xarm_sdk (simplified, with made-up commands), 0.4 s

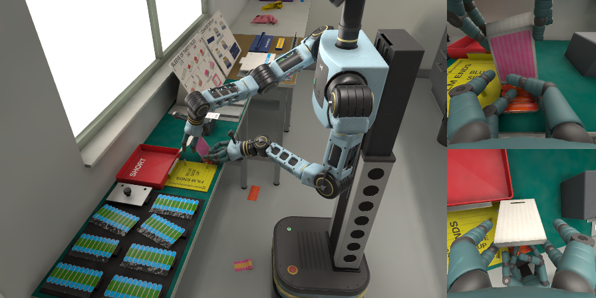R 566 3 896, 18 -33 -93, -29 -92 27, 94, tips 17 -53 131, 19 57 131, -19 40 131, -19 -42 131. L 501 -2 832, 94 -16 -30, -17 -99 0, 19, tips 19 -14 117, 19 -49 131, -19 -16 133, -19 24 135. Base. Camera 335 1083 1675, 9 -79 -60, -100 -8 -3
right.set_servo_cartesian([565.8, 2.7, 896.5, 163.9, -15.2, -13.3])
right.set_gripper_position(715)
right.move_thumb(16.9, -53.2, 131.2)
right.move_index(18.6, 57.1, 131.0)
right.move_middle(-18.6, 39.9, 131.1)
right.move_ring(-18.6, -41.5, 131.1)
left.set_servo_cartesian([500.6, -2.4, 832.1, 179.9, -72.5, -9.7])
left.set_gripper_position(144)
left.move_thumb(18.6, -13.7, 116.8)
left.move_index(18.6, -48.8, 130.9)
left.move_middle(-18.6, -15.5, 133.3)
left.move_ring(-18.6, 23.7, 134.9)
base.move(0.0, 0.0, 0.0)

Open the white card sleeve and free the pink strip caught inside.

right.set_servo_cartesian([566.7, 3.4, 895.8, 163.9, -15.1, -13.3])
right.set_gripper_position(718)
right.move_thumb(16.6, -53.8, 130.5)
right.move_index(18.6, 57.2, 130.9)
right.move_middle(-18.6, 25.3, 130.0)
right.move_ring(-18.6, -30.5, 130.3)
left.set_servo_cartesian([506.9, -0.2, 834.9, 179.0, -72.0, -6.6])
left.set_gripper_position(141)
left.move_thumb(18.6, -13.8, 116.8)
left.move_index(18.6, -48.5, 131.0)
left.move_middle(-18.6, -23.0, 131.3)
left.move_ring(-18.6, 10.9, 132.0)
